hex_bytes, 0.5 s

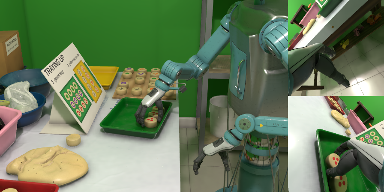R 20 643 1260, -1 100 0, -89 0 -46, 63, tips 15 7 124, 21 86 125, 4 86 125. L 243 753 1079, 0 100 0, 100 0 4, 96, tips 15 12 123, 21 -106 124, 4 -106 125. Base. Camera 1449, 0 39 92, 100 1 0

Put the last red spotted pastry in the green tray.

6596B444180B8059D4558800800800800800800800800800800800800800800800000800800800800800800800800800800800800
